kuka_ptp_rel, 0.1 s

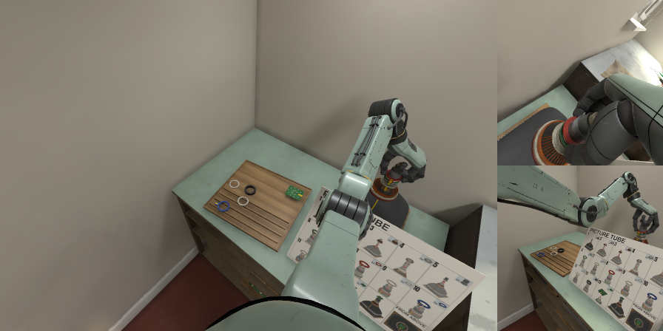R joints 7 57 56 -38 -103 68, 788 -208 237, -1 -1 -100, 4 -100 1, 45, tips 19 23 148, 31 87 149, 8 87 150, -14 52 68. Torso joints 599. Base. Camera 103 34 819, 62 30 -72, 43 -90 0

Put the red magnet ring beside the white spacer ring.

GRIP(43.7)
SET_thumb({thumb_x 0.0, thumb_y -4.1, thumb_z 0.0})
SET_index({index_x 0.1, index_y 2.1, index_z 0.1})
SET_middle({middle_x 0.0, middle_y 3.1, middle_z 0.0})
